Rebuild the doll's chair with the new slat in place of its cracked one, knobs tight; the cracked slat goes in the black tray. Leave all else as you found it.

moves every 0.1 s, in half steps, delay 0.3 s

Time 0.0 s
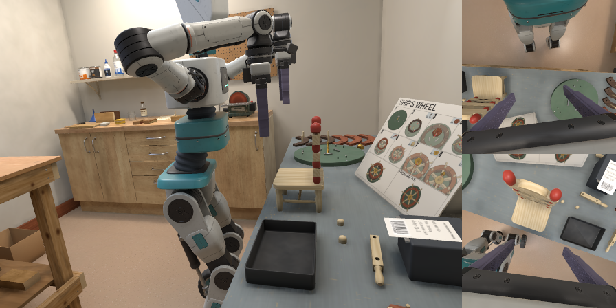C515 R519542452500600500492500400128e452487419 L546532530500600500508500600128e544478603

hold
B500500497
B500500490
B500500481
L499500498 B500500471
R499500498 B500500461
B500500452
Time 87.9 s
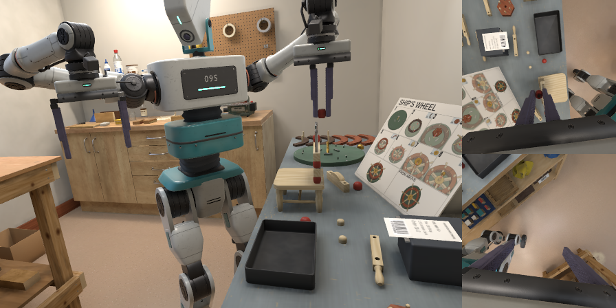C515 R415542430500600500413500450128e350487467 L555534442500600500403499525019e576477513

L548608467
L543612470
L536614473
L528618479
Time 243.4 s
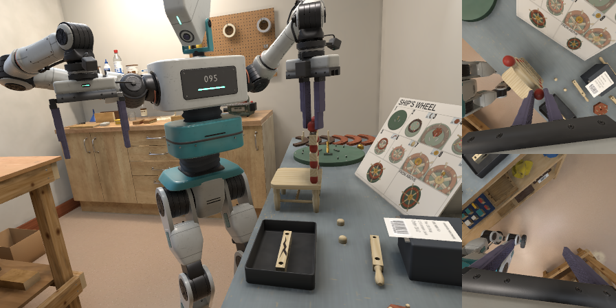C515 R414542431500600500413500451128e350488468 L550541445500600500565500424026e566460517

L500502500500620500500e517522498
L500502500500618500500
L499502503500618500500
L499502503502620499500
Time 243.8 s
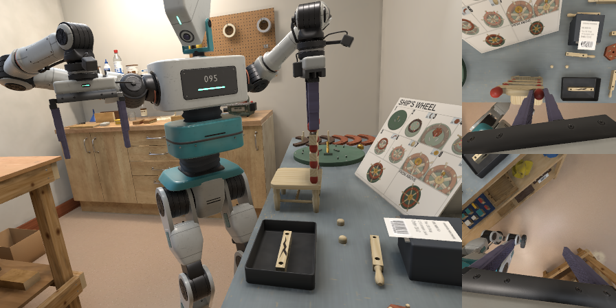C515 R414542430500600500413500451128e350488468 L550541445500600500477500403026e571465517

L501502502502620499500
L501502502502618499500e512520496
L501502502500618500500
L501502502502618499500
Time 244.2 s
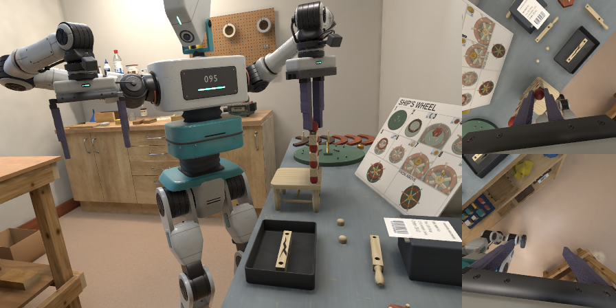C515 R414542430500600500413500451128e350488468 L550541445500600499415500447026e574470516

L501502502502618499500e506518495
L500502500502618499500
L500502500500618500500
L500502500500620500500
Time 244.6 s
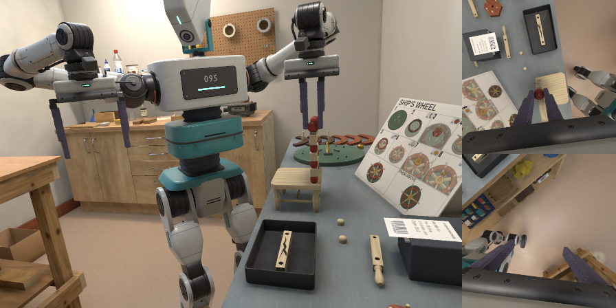C515 R414542430500600500413500451128e350488468 L550541445500600500410500544026e577475515

L500502500500620500500e504514496
L500502500500618500500
L500502500500618500500
L500502500500618500500
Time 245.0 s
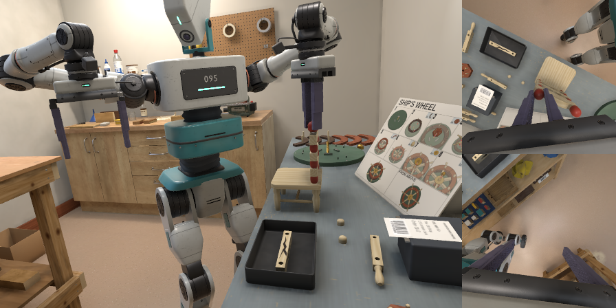C515 R414542431500600500413500451128e350488468 L550541445500600500479500598025e579479514

L500502500500618500500
L500502500500618500500e501508497
L499502498500618500500
L499502498499612498511
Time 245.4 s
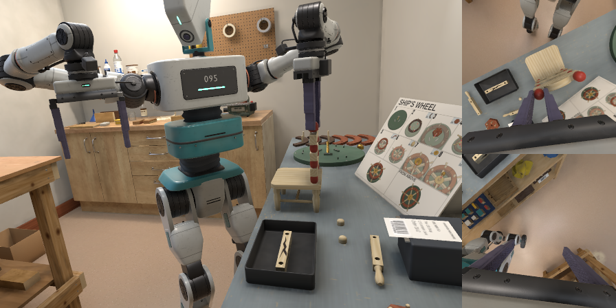C515 R414542431500600500413500451128e350488468 L550541445500600500563500578025e580483514

L499502498500570500500
L500502500500524500500
hold
hold
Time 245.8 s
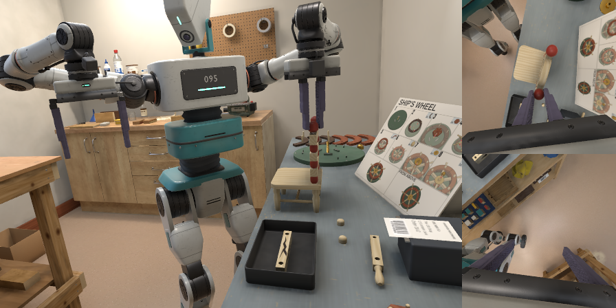C515 R414542431500600500413500451128e350488467 L550541445500600500600500506025e580485513

hold
L499498498500452500500
L500498500500406500500
L500500500500390500500e497486504
L500500500500388500500
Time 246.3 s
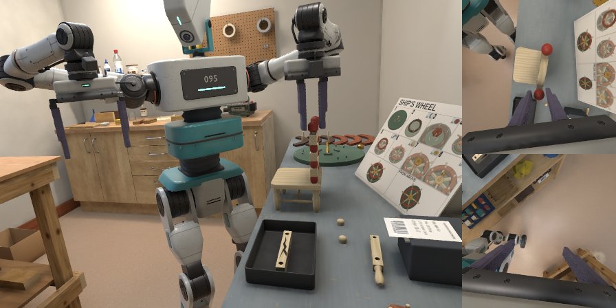C515 R414542431500600500413500451128e350488468 L550542445500600500600500502036e580486513

L500498500500388500500
L500500500500388500500e496482504
L500500500498388501500
L500500500498388501500
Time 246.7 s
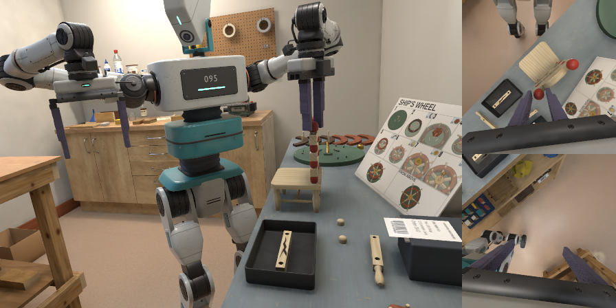C515 R414542431500600500413500451128e350488468 L550542445500600500570500571036e580483513

L500500500500386500500
L499498498500388500500e493482504
L500500500500388500500
L500500500500388500500
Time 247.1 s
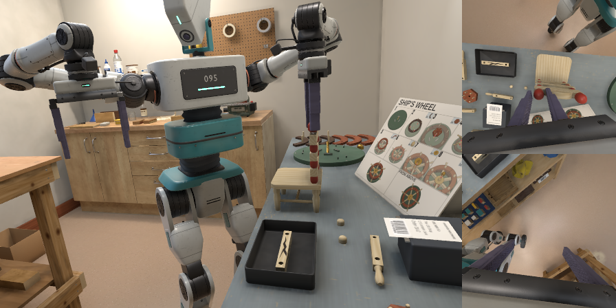C515 R414542431500600500413500451128e350488468 L550542445500600500493500600036e579480514

L500500500498388501500e492480506
L500498500498388501500
L498498501500388500500
L500500500500388500500
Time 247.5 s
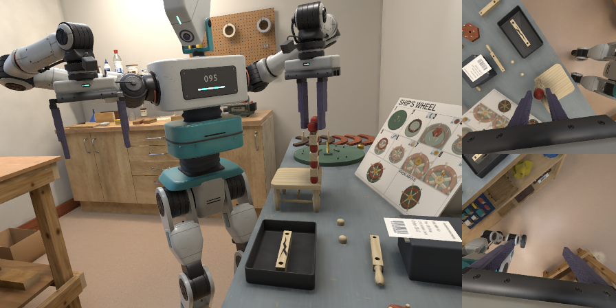C515 R414542431500600500413500451128e350488468 L550542445500600500420500560036e577476515

L502500499500388500500e488478504
L500500500500388500500
L500498500500388500500
L500500500500388500500
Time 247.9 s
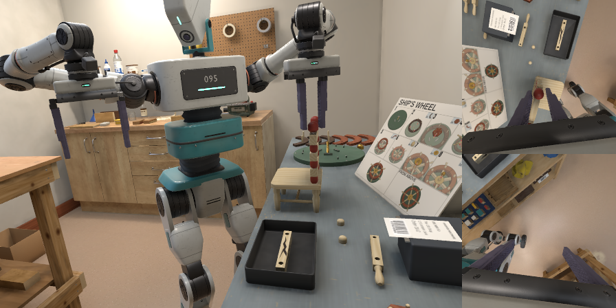C515 R414542430500600500413500451128e350488468 L550541445500600500402500479036e575472516

L500500500500388500500e482474504
L500500500500388500500
L498498501500388500500
L500498500500388500500
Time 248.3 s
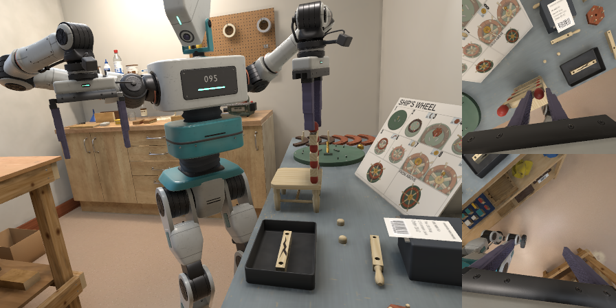C515 R414542430500600500413500451128e350488468 L550541445500600500451500413036e573468516

L500500500500388500500
L500500500500396500464
L500500500500436500500
L500500500500478500500
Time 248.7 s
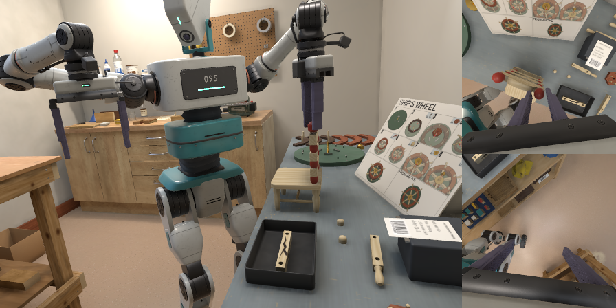C515 R414542431500600500413500451128e350488468 L550541445500600500523500403036e568462517

hold
L500500500500500500500
hold
hold
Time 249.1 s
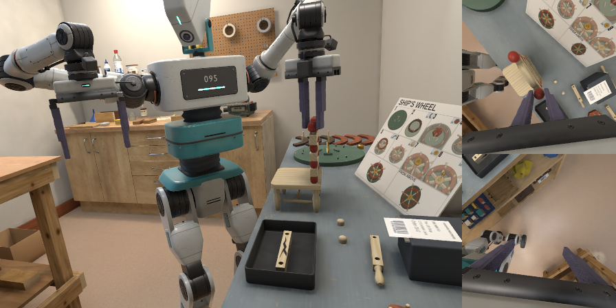C515 R414542431500600500413500451128e350488468 L550541445500600500575500434026e566459517

hold
L500500500500548500500
L500500500500596500500
L500500500500612500500e518518500
L500500500500612500500
L501500502500612500500
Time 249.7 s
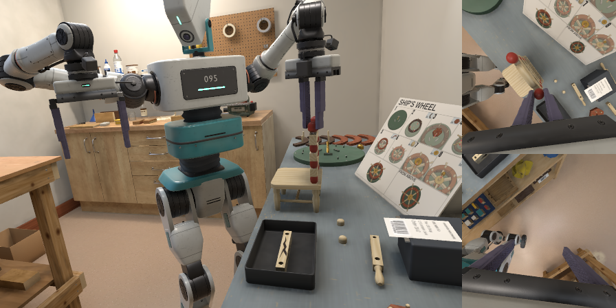C515 R414542430500600500413500451128e350488468 L550541445500600500565500424026e567460517

L501500502500612500500
L501500502500612500500
L498500501500614500500
L500500500500614500500
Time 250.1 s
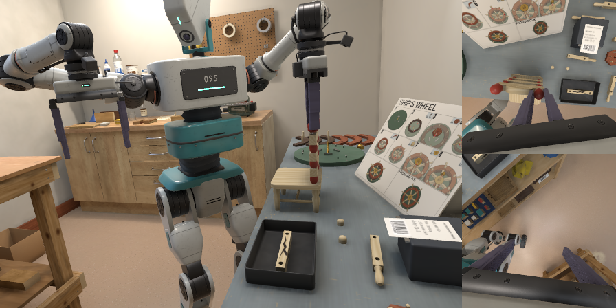C515 R414542430500600500413500451128e350488468 L550541445500600500485500401026e571465517

L500500500500612500500e509516496
L500500500500612500500
L500500500500614500500
L500500500500614500500
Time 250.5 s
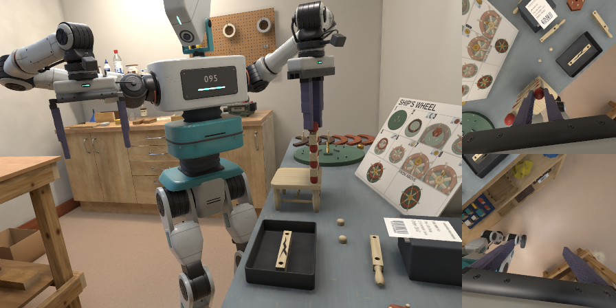C515 R414542430500600500413500451128e350488468 L550541445500600500422500438026e575471516

L501500502500612500500
L501500502500612500500e505512497
L500500500500614500500
L500500500499614498500
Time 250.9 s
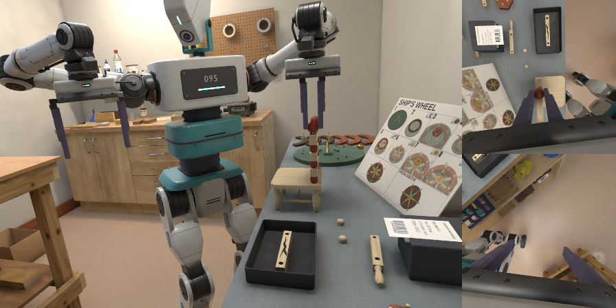C515 R414542430500600500413500451128e350488468 L550541445500600500404500529026e577475515

L500500500500612500500
L500500500500612500500
L500500500500614500500e503510496
L500500500500614500500
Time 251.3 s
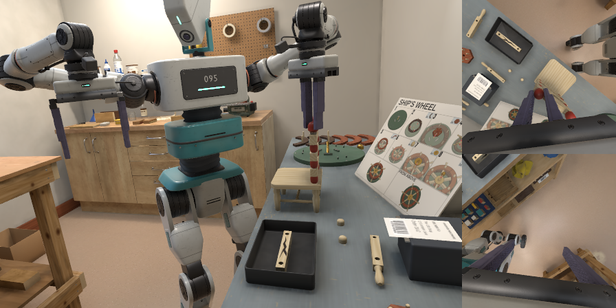C515 R414542430500600500413500451128e350488468 L550541445500600500450500586026e579479515

L498500501499612498500
L498500501500612500500
L500500500500614500500
L501500502500614500500
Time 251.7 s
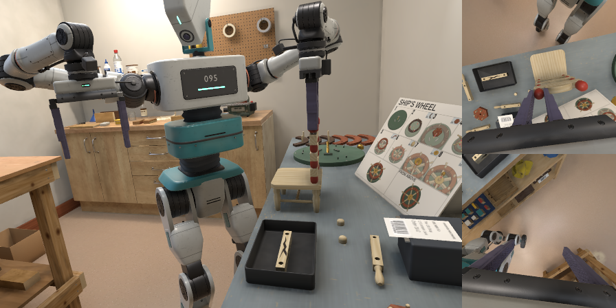C515 R414542430500600500413500451128e350488467 L550541445500600500542500591026e579482514

L501500502500606500510e502506499
L500500500500566500500
hold
hold
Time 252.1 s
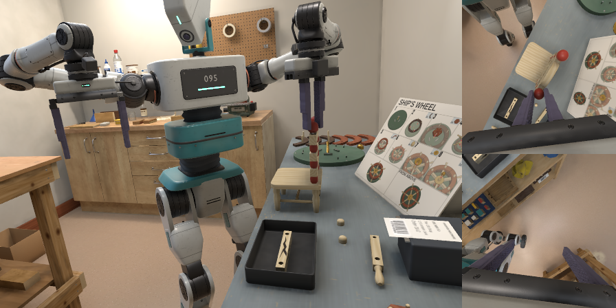C515 R414542430500600500413500451128e350488468 L550541445500600500596500527026e580485513

hold
hold
hold
hold
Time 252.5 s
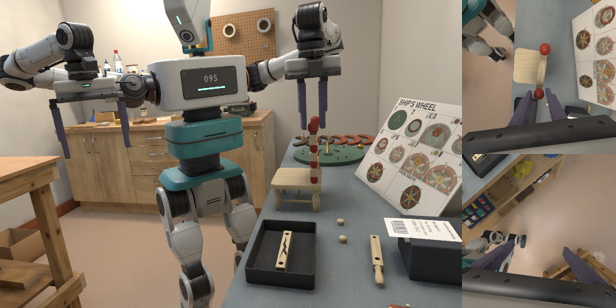C515 R414542430500600500413500451128e350488467 L550541445500600500600500498036e580486513

L500500500500454500500
L500500500500406500500
L500500500500388500500
L500500500500386500500e495484503
L500498500500388500500
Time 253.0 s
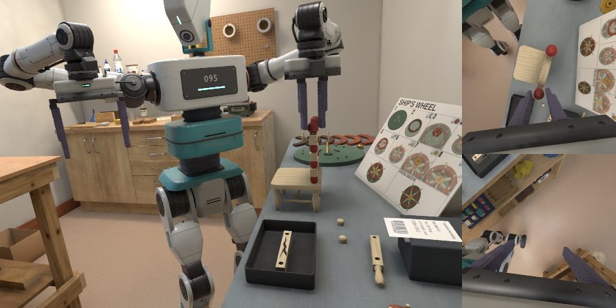C515 R414542431500600500413500451128e350488467 L550541445500600500597500523036e580485513

L500498500500388500500
L500500500500386500500
L500500500500386500500e496482504
L500500500498388501500
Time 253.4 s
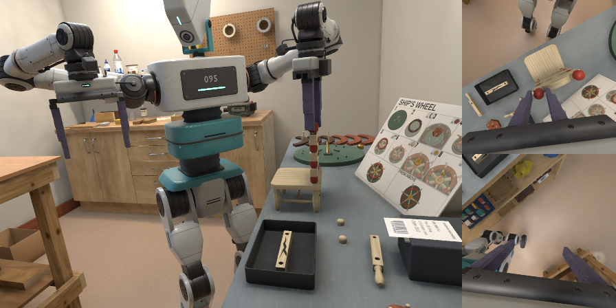C515 R414542430500600500413500451128e350488467 L550541445500600500547500588036e579482514

L500500500498388501500
L500500500500388500500
L500498500500388500500e491478504
L500500500500386500500
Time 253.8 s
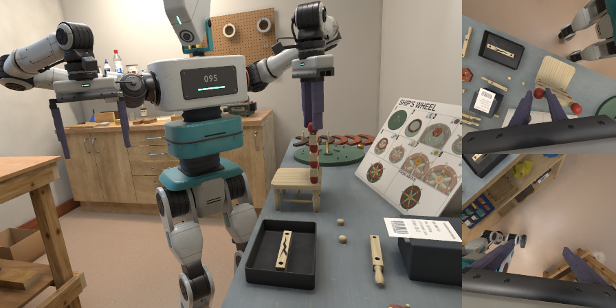C515 R414542431500600500413500451128e350488467 L550541445500600500464500593036e579479514

L498500501498386501500
L500500500500388500500
L502498499500388500500e488478504
L500500500500386500500
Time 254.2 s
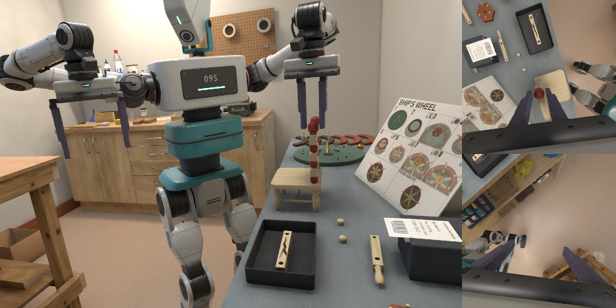C515 R414542431500600500413500451128e350488467 L550541445500600500406500533036e577475515

L498500501500386500500
L500500500500388500500
L500500500500388500500e485476505
L500500500500388500500
